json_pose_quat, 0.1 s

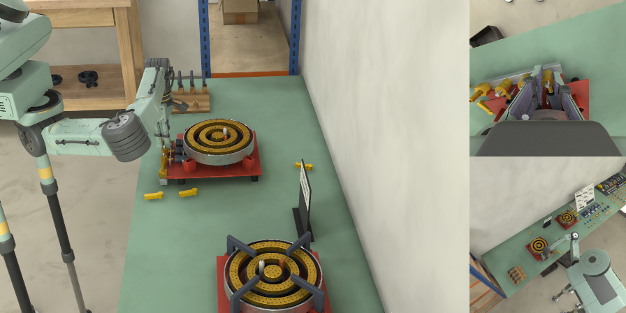R 503 214 60, 1 1 -100, 1 100 1, 18. Base. Camera 1027 -1223 1005, -17 81 -56, 98 19 -1
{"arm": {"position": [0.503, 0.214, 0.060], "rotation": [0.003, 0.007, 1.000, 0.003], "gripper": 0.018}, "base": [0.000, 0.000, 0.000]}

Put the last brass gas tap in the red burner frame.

{"arm": {"position": [0.503, 0.214, 0.054], "rotation": [0.004, 0.007, 1.000, 0.003], "gripper": 0.000}}
